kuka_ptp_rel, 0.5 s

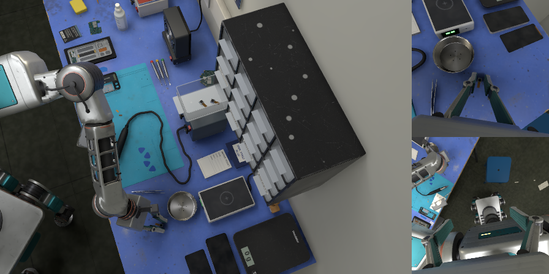R joints 152 0 -81 76 -90 136 -142, 338 59 498, 0 0 -100, 0 -100 0, 144. L joints -60 147 47 103 -133 59 77, 692 265 22, 50 8 -86, 17 -99 0, 21. Torso joints 199. Camera 842 144 1339, -10 33 -94, 91 40 5

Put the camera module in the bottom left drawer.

L: PTP_REL {A1 -0.23, A2 0.05, A3 -0.07, A4 -0.14, A5 -0.19, A6 -0.13, A7 0.16}
L: GRIP(9.3)
